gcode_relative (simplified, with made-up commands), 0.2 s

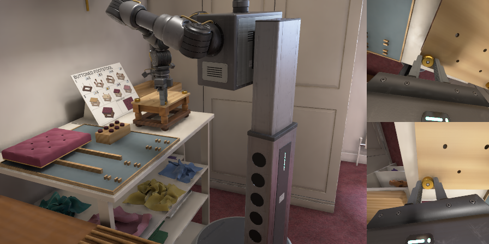R 613 -80 148, 0 0 -100, -47 88 0, 29. L 407 97 149, 0 0 -100, 43 -90 0, 30. Base. Camera -684 1167 575, 63 -70 -33, -75 -66 -3

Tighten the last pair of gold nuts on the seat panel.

T1 G91 G1 X0.0 Y0.0 Z0.0 A0.0 B0.1 C-11.9 S41.1
T2 G91 G1 X-0.3 Y0.2 Z-0.7 A0.0 B0.0 C-12.4 S40.9
